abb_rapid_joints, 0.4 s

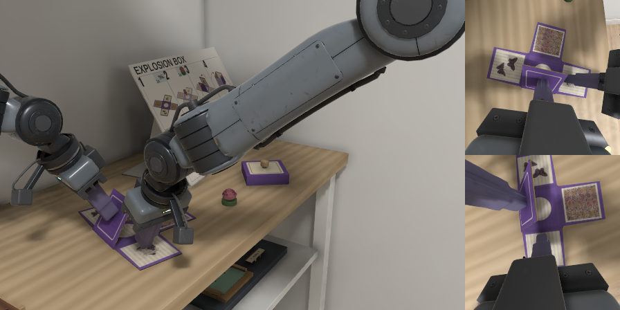R joints -10 21 -58 83 10 -31 13, 245 -28 19, 39 32 -86, 64 -77 0, 0. L joints -18 13 -31 90 -12 -38 -6, 282 39 55, 31 -39 -87, -77 -63 1, 0. Torso joints 786. Base. Camera -436 -154 410, 94 -4 -33, -4 -100 0
T_ROB_R: MoveAbsJ [-10.3,20.7,-57.8,83.1,10.0,-31.2,13.4], vmax, fine, tool0;
T_ROB_R: g_MoveTo 0.0;
T_ROB_L: MoveAbsJ [-18.5,13.4,-31.4,89.9,-12.3,-38.1,-6.3], vmax, fine, tool0;
T_ROB_L: g_MoveTo 0.0;
Set_torso [786.0];
Set_base [0.0,0.0,0.0];

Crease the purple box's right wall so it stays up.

T_ROB_R: MoveAbsJ [-10.2,20.4,-57.9,82.2,9.7,-30.9,13.6], vmax, fine, tool0;
T_ROB_R: g_MoveTo 0.4;
T_ROB_L: MoveAbsJ [-14.4,10.2,-32.9,81.1,-10.4,-34.2,-8.1], vmax, fine, tool0;
T_ROB_L: g_MoveTo 0.3;
Set_base [-0.1,0.0,0.0];
